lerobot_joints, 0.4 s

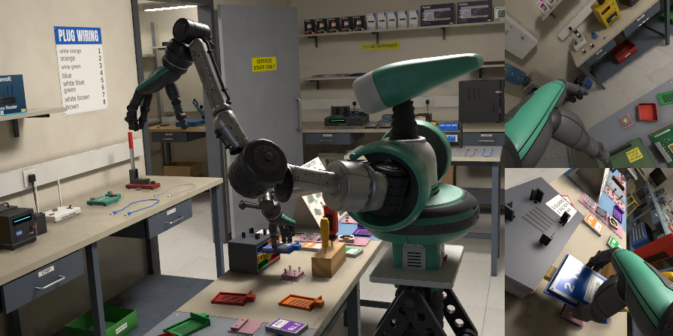R joints 59 47 -69 71 39 -100 116, 510 -423 103, -5 1 -100, -10 -100 0, 70, tips 15 4 125, 23 89 126, 6 90 125, -10 42 56, -22 41 51. L joints 105 48 -45 78 69 -113 19, 483 331 624, 0 0 -100, -100 1 0, 96, tips 15 12 123, 21 -106 124, 4 -106 125, -13 -107 122, -28 -104 102. Torso joints 405. Base. Camera -269 1522 763, 40 -90 -18, -92 -40 -6
{"right_j1.pos": 58.7, "right_j2.pos": 46.5, "right_j3.pos": -68.7, "right_j4.pos": 70.9, "right_j5.pos": 39.2, "right_j6.pos": -100.4, "right_j7.pos": 116.2, "right_grip.pos": 73, "right_thumb_x.pos": 14.8, "right_thumb_y.pos": 3.9, "right_thumb_z.pos": 124.7, "right_index_x.pos": 23.3, "right_index_y.pos": 89.1, "right_index_z.pos": 125.5, "right_middle_x.pos": 6.0, "right_middle_y.pos": 89.5, "right_middle_z.pos": 125.1, "right_ring_x.pos": -10.3, "right_ring_y.pos": 41.9, "right_ring_z.pos": 56.3, "right_little_x.pos": -21.9, "right_little_y.pos": 41.1, "right_little_z.pos": 51.3, "left_j1.pos": 105.5, "left_j2.pos": 47.9, "left_j3.pos": -45.1, "left_j4.pos": 77.7, "left_j5.pos": 68.6, "left_j6.pos": -113.0, "left_j7.pos": 19.4, "left_grip.pos": 100, "left_thumb_x.pos": 15.1, "left_thumb_y.pos": 12.0, "left_thumb_z.pos": 123.1, "left_index_x.pos": 21.1, "left_index_y.pos": -105.7, "left_index_z.pos": 124.2, "left_middle_x.pos": 4.0, "left_middle_y.pos": -106.2, "left_middle_z.pos": 125.3, "left_ring_x.pos": -12.5, "left_ring_y.pos": -106.9, "left_ring_z.pos": 121.6, "left_little_x.pos": -28.1, "left_little_y.pos": -104.4, "left_little_z.pos": 102.2, "t1.pos": 405.4, "forward.pos": 0.0, "left.pos": 0.0, "turn_left.pos": 0.0}

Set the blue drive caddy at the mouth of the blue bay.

{"right_j1.pos": 59.3, "right_j2.pos": 44.6, "right_j3.pos": -68.9, "right_j4.pos": 67.6, "right_j5.pos": 38.4, "right_j6.pos": -99.3, "right_j7.pos": 115.3, "right_grip.pos": 58, "right_thumb_x.pos": 17.7, "right_thumb_y.pos": 46.6, "right_thumb_z.pos": 116.8, "right_index_x.pos": 21.6, "right_index_y.pos": 64.3, "right_index_z.pos": 123.5, "right_middle_x.pos": 6.3, "right_middle_y.pos": 69.9, "right_middle_z.pos": 122.1, "right_ring_x.pos": -10.6, "right_ring_y.pos": 42.2, "right_ring_z.pos": 56.2, "right_little_x.pos": -21.2, "right_little_y.pos": 40.3, "right_little_z.pos": 51.9, "left_j1.pos": 105.5, "left_j2.pos": 47.9, "left_j3.pos": -45.0, "left_j4.pos": 77.7, "left_j5.pos": 68.6, "left_j6.pos": -113.0, "left_j7.pos": 19.4, "left_grip.pos": 100, "left_thumb_x.pos": 15.1, "left_thumb_y.pos": 12.0, "left_thumb_z.pos": 123.1, "left_index_x.pos": 21.1, "left_index_y.pos": -105.7, "left_index_z.pos": 124.2, "left_middle_x.pos": 4.0, "left_middle_y.pos": -106.2, "left_middle_z.pos": 125.3, "left_ring_x.pos": -12.5, "left_ring_y.pos": -106.9, "left_ring_z.pos": 121.6, "left_little_x.pos": -28.1, "left_little_y.pos": -104.4, "left_little_z.pos": 102.2, "t1.pos": 405.5, "forward.pos": -0.1, "left.pos": 0.1, "turn_left.pos": 0.0}
